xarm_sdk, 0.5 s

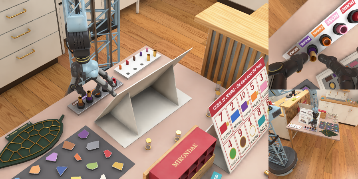R 476 -486 919, 4 5 -100, 64 77 6, 22, tips 0 -24 176, 30 108 169, 0 22 178, -30 109 169. Base. Camera 1418 -1150 1982, -52 52 -68, 69 72 2
arm.set_servo_cartesian([476.5, -486.3, 919.3, 176.5, 0.1, 140.5])
arm.set_gripper_position(125)
arm.move_thumb(0.0, -24.2, 175.6)
arm.move_index(30.3, 107.6, 169.1)
arm.move_middle(0.0, 21.6, 177.7)
arm.move_ring(-30.3, 109.0, 168.7)
base.move(0.0, 0.0, 0.0)

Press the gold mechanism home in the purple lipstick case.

arm.set_servo_cartesian([487.3, -472.5, 947.8, 176.5, 0.3, 140.5])
arm.move_thumb(0.0, -23.9, 175.4)
arm.move_index(30.3, 124.0, 157.8)
arm.move_middle(0.0, 21.2, 177.6)
arm.move_ring(-30.3, 124.0, 157.2)
